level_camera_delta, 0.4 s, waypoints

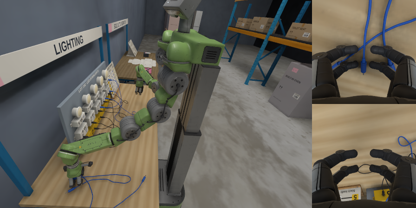R -98 718 1294, 0 100 0, -17 0 -99, 22, tips 18 -19 131, 18 19 131, -18 19 131, -18 -20 131. L -363 858 478, -2 100 6, 26 6 -96, 22, tips 19 19 130, 18 -19 131, -18 -19 131, -18 19 130. Base. Camera 1636, 5 54 84, 100 -10 0

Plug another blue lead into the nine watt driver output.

R500500500500500500499t500500500i500500500m500501500r500500500 L500501500500500500486t500494501i500509500m500508500r500492501 B500500500
